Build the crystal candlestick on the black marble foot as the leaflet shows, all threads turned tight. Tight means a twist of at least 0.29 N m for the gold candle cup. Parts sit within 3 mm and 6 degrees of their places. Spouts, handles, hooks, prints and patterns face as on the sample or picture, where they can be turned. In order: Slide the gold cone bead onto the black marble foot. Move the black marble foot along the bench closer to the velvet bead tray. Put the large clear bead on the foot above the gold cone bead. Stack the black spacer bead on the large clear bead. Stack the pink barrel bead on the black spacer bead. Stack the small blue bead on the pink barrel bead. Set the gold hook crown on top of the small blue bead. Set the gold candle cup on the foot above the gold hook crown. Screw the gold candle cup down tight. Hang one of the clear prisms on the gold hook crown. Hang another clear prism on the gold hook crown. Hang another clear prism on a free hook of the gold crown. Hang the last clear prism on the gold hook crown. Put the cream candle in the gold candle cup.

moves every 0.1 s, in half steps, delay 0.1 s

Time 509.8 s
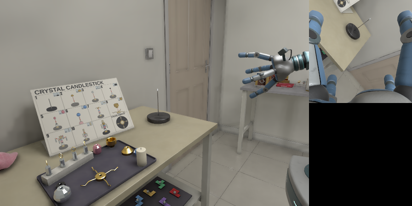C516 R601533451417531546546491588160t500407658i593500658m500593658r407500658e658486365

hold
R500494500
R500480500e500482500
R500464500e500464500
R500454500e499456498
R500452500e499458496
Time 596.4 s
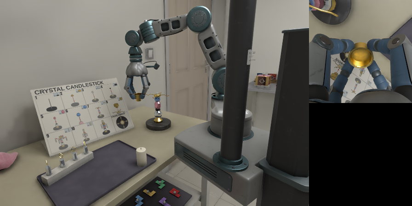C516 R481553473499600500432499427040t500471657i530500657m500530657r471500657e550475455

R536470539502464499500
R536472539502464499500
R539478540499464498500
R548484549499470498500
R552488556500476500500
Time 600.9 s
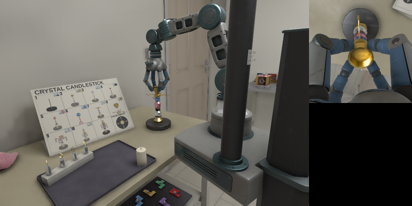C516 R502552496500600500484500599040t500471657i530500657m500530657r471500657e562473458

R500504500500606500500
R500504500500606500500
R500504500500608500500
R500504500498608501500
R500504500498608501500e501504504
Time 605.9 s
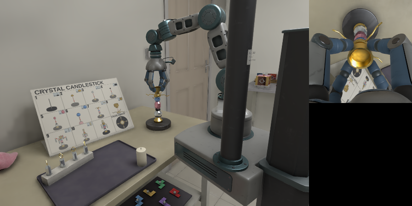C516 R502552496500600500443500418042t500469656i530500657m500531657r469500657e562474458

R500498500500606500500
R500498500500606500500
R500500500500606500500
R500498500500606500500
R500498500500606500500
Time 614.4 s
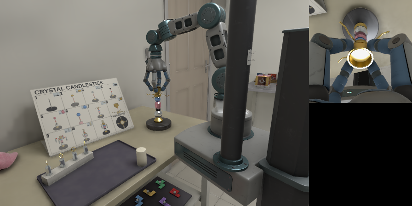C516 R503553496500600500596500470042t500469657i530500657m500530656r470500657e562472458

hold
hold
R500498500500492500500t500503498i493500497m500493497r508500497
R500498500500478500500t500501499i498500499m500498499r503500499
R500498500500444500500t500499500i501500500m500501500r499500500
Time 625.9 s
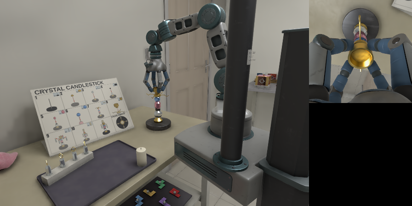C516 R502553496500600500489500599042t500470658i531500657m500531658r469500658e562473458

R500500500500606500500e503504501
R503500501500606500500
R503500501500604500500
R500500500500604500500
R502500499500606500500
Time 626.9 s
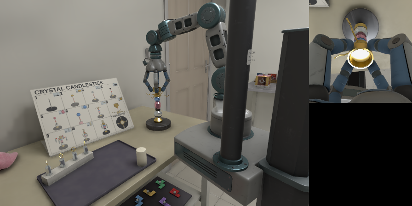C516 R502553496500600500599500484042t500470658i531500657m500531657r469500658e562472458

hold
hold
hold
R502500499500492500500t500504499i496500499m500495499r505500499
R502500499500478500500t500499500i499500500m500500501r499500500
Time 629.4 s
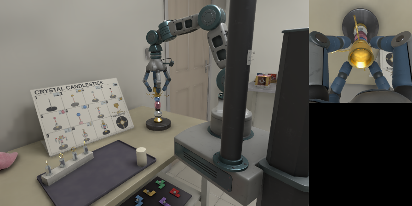C516 R502553497500600500403500475055t500463657i537500657m500537658r462500657e562474459

R499500498500390500500
R500498500500390500500
R503500501500390500500
R500500500500390500500
R500500500500390500500
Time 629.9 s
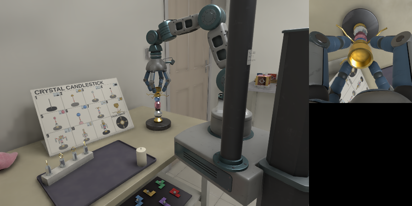C516 R503553496500600500470500405055t500463657i537500657m500537658r462500657e562474458

R500500500500388500500
R500500500500388500500e504510501
R500500500500398500500
R502500499501436502500
R500500500501476502500
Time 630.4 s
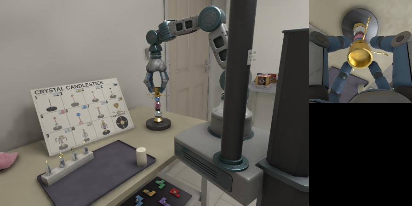C516 R503553496500600500563500422055t500463657i537500657m500537658r462500657e563475459

R500500500500496500500
Rt500505500i496500500m500495500r505500500
hold
Rt500505500i496500500m500495500
Rt500505500i496500500m500495500r505500500
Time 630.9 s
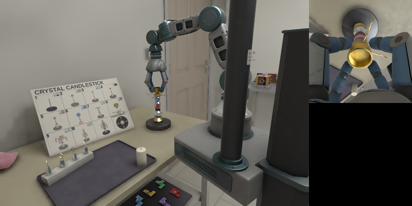C516 R503553496500600500565500424047t500467657i534500657m500533658r466500657e563475459

Rt500505500i496500500m500495500r505500500
Rt500499500i496500500m500495500
Rt500499500i496500501m500499500r499500500
R500500500i496500500m500500499
Rt500508498i492500497m500489496r511500496
Rt500520492i475500487m500471486r529500487
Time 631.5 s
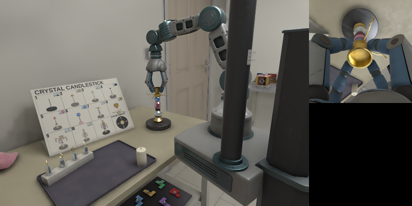C516 R503553496500600500564500423043t500468658i529500658m500530658r468500658e563475459

Rt500529485i461500475m500458474r542500475
Rt500530483i458500472m500455470r544500472
R500500500t500529484
R500510500m500456471
R500518500500506500500
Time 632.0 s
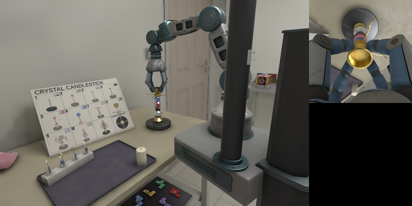C516 R502553496500600500564500423038t500471657i528500657m500528657r470500657e563475459

R500520500500544500500i460500473
R500518500500584500500
R500518500499604498500
R500518500499608498500
R500518500499608498500
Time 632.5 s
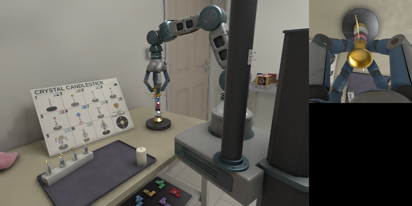C516 R502553496499600500510500401038t500471656i528500656m500528657r470500657e563475459

R501518502499608498500
R501518502499608498500
R501518502499602498500
R501518502499566498500
hold
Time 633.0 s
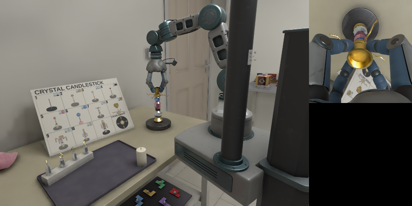C516 R502553496499600500427500432038t500471656i528500656m500528657r470500657e562474458

hold
hold
R501518502499546498500
R501518502499592498500
R501518502499610498500e497508503
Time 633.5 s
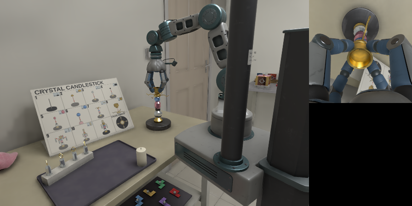C516 R502553496499600500412499453038t500471656i528500656m500528657r470500657e562474458

R501518502497612499500
R503518503497614499500
R503518503497606499500
R503518501499568498500
hold
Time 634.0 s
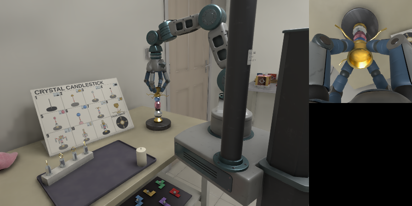C516 R502553496499600501411499545038t500471656i528500656m500528657r470500657e563474458

hold
hold
R503518501497512499500
R503520501497530499500
R503520501497560499500
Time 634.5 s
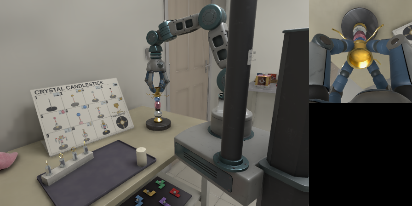C516 R502553496499600501416499554038t500471656i528500656m500528657r470500657e562474458

R503520501497586499500
R503520501497600499500
R504520501497602499500
R504520501497602499500
R504520501497596499500
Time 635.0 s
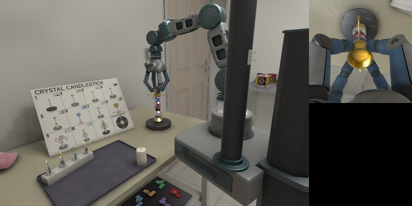C516 R502553496499600501489499599038t500471656i528500656m500528657r471500657e562473458

R504520501497562499500
R504520499497524499500
hold
hold
R504520499497546499500e500510506
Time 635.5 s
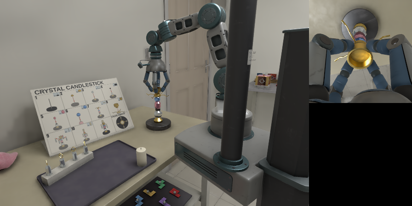C516 R502553496499600501517499599038t500471656i528500656m500528657r471500657e562473458

R504520499497592499500
R504520499497610499500
R502520499497612499500
R502520499498612501500
R502520499498606501500
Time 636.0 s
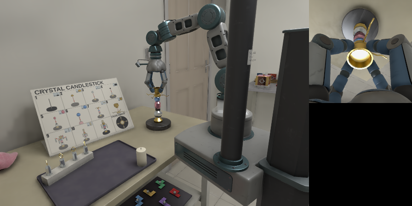C516 R502553497500600500589500546038t500471656i528500656m500528657r471500657e562473458

R502520499499568498500
R502520499499526498500
hold
hold
R502520499498532501500
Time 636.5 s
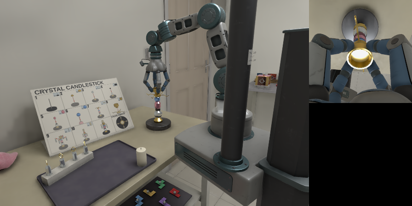C516 R502553497500600501598500518038t500471656i528500656m500528657r471500657e561473458

R502520499498562501500
R502520499500574500500
R499520498499570498500
R500520500499546498500
hold
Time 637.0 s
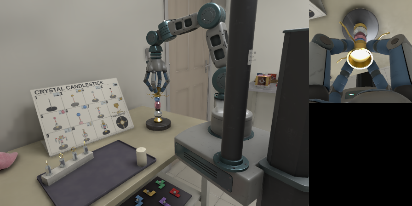C516 R502553497500600500594500466038t500471656i528500656m500528657r470500657e561473458

R500520500500506500500
hold
hold
R500520500500492500500t500522489i468500482m500466480r534500481
R500518500500478500500t500508497i488500495m500487495r512500495
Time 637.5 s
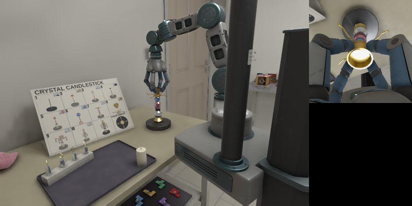C516 R502553496500600500593500464038t500471656i528500656m500528657r470500657e561473458

R500518500499444498500t500499500i501500500m500501500r499500500
R500518500499410498500t500497500i503500500m500503500r497500500
R499516498500392500500t500495500i505500500m500505500r495500500
R502512499500388500500t500493500i507500500m500508500r494500500
R502502499500388500500t500494501i507500501m500508500e505506503
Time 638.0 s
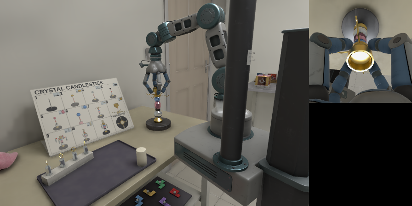C516 R502555496500600500595500531047t500466656i532500657m500533657r466500657e561473458

R500498500500388500500t500497501i505500501m500504500
R500498500500388500500t500500501i502500501
R500498500500390500500
R500498500500390500500r500500501
R502498499500390500500
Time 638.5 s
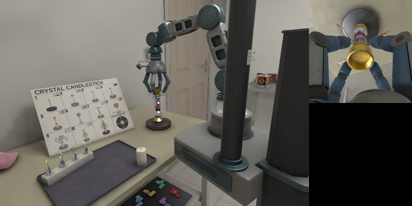C516 R502555496500600500513500599056t500463658i538500658m500538657r462500657e562473458

R500498500500388500500
R500498500500388500500
R500498500500390500500
R500500500500390500500
R500500500500390500500
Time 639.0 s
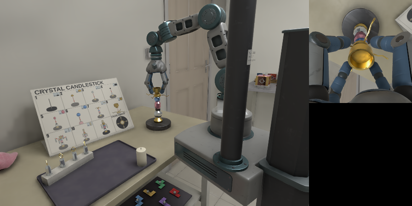C516 R503554496499600500429500571056t500463658i538500658m500538657r462500658e562473458

R500498500500390500500
R500498500502388499500e501508502
R500498500502388499500
R499498498500390500500
R497498499500390500500
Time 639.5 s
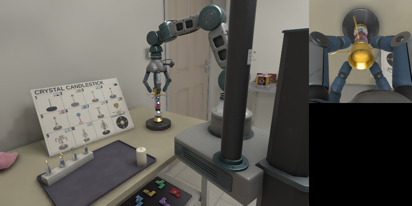C516 R503554496499600500403500476056t500463658i538500658m500538657r462500658e563474459

R498500501500388500500
R502498499502388499500
R500498500502390499500
R499498498500390500500i499500500m500499500
R500498500500390500500
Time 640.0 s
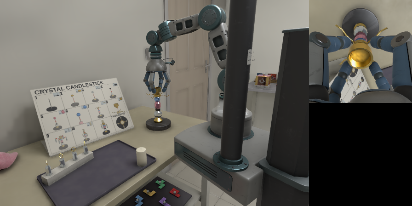C516 R502553496500600500479500402056t500463658i538500658m500538657r462500658e562474459

R501498502500390500500
R500498500500388500500
R500498500500396500500
R500498500502434499500
hold
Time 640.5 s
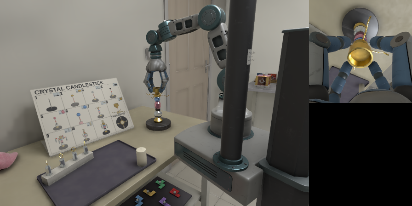C516 R502553496500600500560500420055t500463658i537500658m500537657r462500658e562474459

R500500500500496500500
Rt500505500i494500500m500496500r506500500
hold
Rt500505500m500496500r506500500
Rt500505500i494500500m500496500r506500500
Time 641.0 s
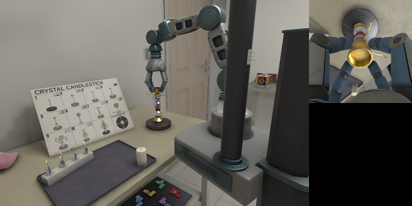C516 R502553496500600500564500423048t500467658i532500658m500534657r467500658e562474459

Rt500503500i494500500m500496501r501500500
Rt500500499i499500499m500496500
Rt500502499i497500499m500499500r504500499
R499502498t500514495i481500492m500483493r521500492
Rt500525489i465500481m500468483r537500481
Rt500532483i455500470m500457472r546500470
R500502500m500458473
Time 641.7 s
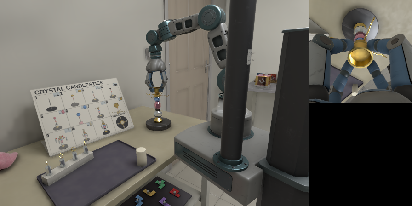C516 R502553496500600500564500423041t500470657i529500658m500530657r470500658e562474459

R502512499t500530484i456500471e503508501
R502520499500508500500r544500471
R502522499500546500500
R500522500499588498500
R500522500497608499500
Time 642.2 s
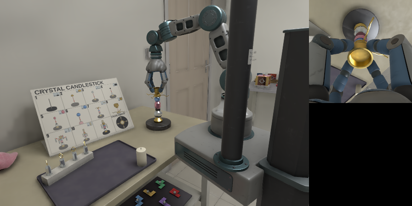C516 R502553496499600501546501411039t500471657i529500657m500529656r470500657e563475459

R500522500497612499500
R500522500499614498500
R500522500499606498500
R500522500499568498500
R500522500497528499500
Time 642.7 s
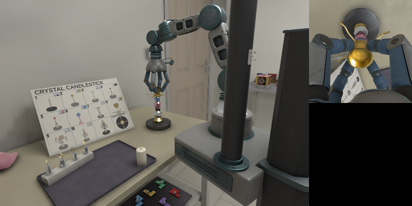C516 R502553496499600501461500408039t500471657i529500657m500529657r470500657e562474458

hold
hold
R500522500499528498500
R500522500499556498500
R500522500499568498500
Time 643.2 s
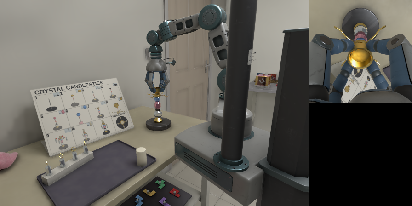C516 R502553496499600500445500417039t500471657i529500657m500529657r470500658e562474458

R500522500497568499500e499510504
R501522502497568499500
R501522502499564498500
R501522502499544498500
hold
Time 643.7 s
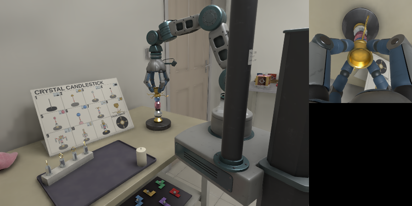C516 R502553496499600501408500460039t500471657i528500657m500529657r470500658e562475458

hold
hold
R501526502497516499500
R501528502497530499500
R501528502499544498500
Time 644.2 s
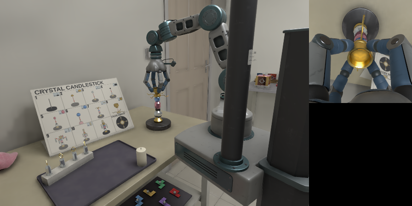C516 R502553496499600501405499469039t500471657i528500657m500529657r470500658e563474458

R501528502499554498500
R501528502497560499500
R501528502497562499500
R501528502497562499500
R501528502497558499500
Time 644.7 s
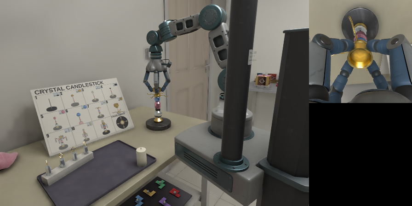C516 R502553496499600501401499511039t500471656i528500657m500529657r470500658e562474458

R503528501497538499500
hold
hold
R503532501497520497500
R503536501497532497500
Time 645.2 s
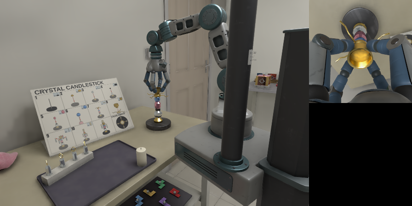C516 R502553496499600501406498535039t500471656i528500657m500529657r470500657e563474458

R503536501497536499500
R503536501497538499500
R503536501497540497500
R503536501497540497500
R503536501497542497500
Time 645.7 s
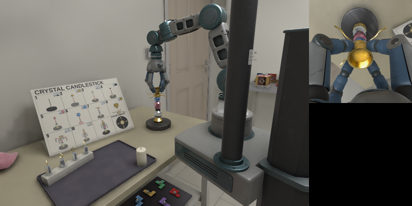C516 R502553496498600501418498558039t500471656i528500657m500529657r470500657e562474458

R503536501497542497500
R503536501497540497500
R503536501497540497500
R503536501497542497500
R503536501499540498500
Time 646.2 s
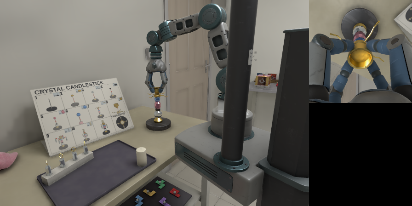C516 R502553496499600501439499579039t500471656i529500657m500529657r470500657e562474458

R503536501499528498500
hold
R503536501497510497500
hold
R503536501497510497500
R503536501497520497500
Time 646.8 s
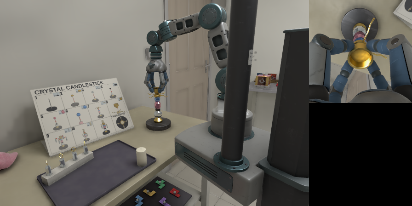C516 R502553496499600501452498587039t500471656i528500657m500529657r470500657e562473458

R503536501497532497500
R503536501497536497500
R503536501497536497500
R503536501497536497500
R503536501499538498500
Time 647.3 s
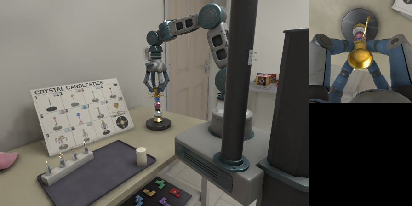C516 R502554496499600501467499594039t500472656i528500657m500529657r471500657e562473458

R503534501499540498500e497510505
R503534501497540497500
R503534501497530497500
hold
hold
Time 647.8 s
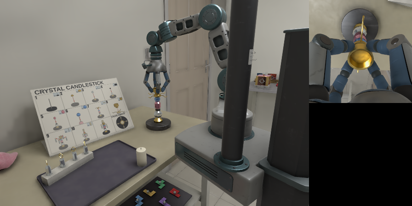C516 R502554496499600501486499599038t500472656i528500657m500529656r471500657e562474458

R503518503497504499500t500526487i460500475m500462477r541500475
R503506503497494497500t500518492i471500485m500472486r530500485
R503502501497496499500t500506498i489500496m500490496r511500496
R503502501t500499500i501500500m500501500r499500500
R503500501t500497500i503500500m500503500r497500500
